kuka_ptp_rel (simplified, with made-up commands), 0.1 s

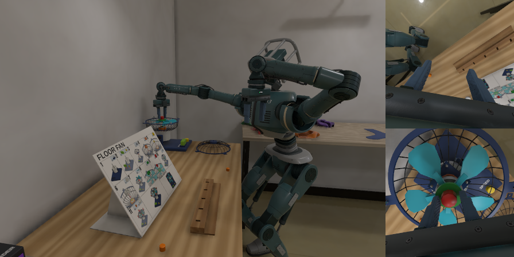R joints 108 47 -107 38 -80 98 -120, 555 -514 213, 0 0 -100, -94 -35 0, 37. L joints 152 59 -124 107 -56 102 141, 369 301 331, 1 -1 -100, 99 16 0, 68. Torso joints 299. Base. Camera 914 1059 507, -34 -91 -23, -94 35 0

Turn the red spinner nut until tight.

R: PTP_REL {A1 1.15, A2 0.12, A3 -2.87, A4 0.55, A5 2.10, A6 -0.98, A7 -11.85}
